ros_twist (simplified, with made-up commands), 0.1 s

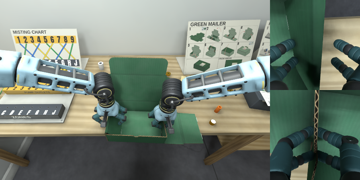R 407 -116 30, 5 1 -100, -7 100 0, 0, tips 19 -7 132, 19 7 127, -19 7 109, -19 -8 110. L 420 104 35, 0 1 -100, 5 100 1, 61, tips 19 38 120, 19 -39 120, -19 -39 120, -19 38 120. Base. Head 0 48. Camera 132 -1 560, 66 0 -75, 0 -100 0

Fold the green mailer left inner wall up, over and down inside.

right_twist: {linear: {x: 0.000, y: 0.000, z: 0.000}, angular: {x: 0.00, y: 0.00, z: 0.00}}
right_gripper: {position: 0.000}
right_thumb: {thumb_x: 0.000, thumb_y: 0.000, thumb_z: 0.000}
right_index: {index_x: 0.000, index_y: 0.000, index_z: 0.000}
right_middle: {middle_x: 0.000, middle_y: 0.000, middle_z: 0.000}
right_ring: {ring_x: 0.000, ring_y: 0.000, ring_z: 0.000}
left_twist: {linear: {x: 0.000, y: 0.000, z: 0.000}, angular: {x: 0.00, y: 0.00, z: 0.00}}
left_gripper: {position: 0.060}
left_thumb: {thumb_x: 0.000, thumb_y: 0.000, thumb_z: 0.000}
left_index: {index_x: 0.000, index_y: 0.000, index_z: 0.000}
left_middle: {middle_x: 0.000, middle_y: 0.000, middle_z: 0.000}
left_ring: {ring_x: 0.000, ring_y: 0.000, ring_z: 0.000}
cmd_vel: {linear: {x: 0.000, y: 0.000}, angular: {z: 0.00}}
head: {pan: 0.00, tilt: 0.00}
